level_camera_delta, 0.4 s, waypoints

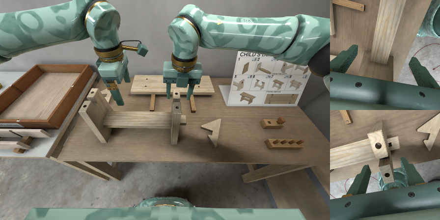R 50 316 314, -1 100 1, 100 1 -5, 61. L -144 293 318, 0 100 0, -1 0 -100, 105. Base. Head 0 52. Camera 1328, 0 79 61, 100 0 0

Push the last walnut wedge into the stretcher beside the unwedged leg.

R630507494496547520503 L500500500500500500500 B500500500
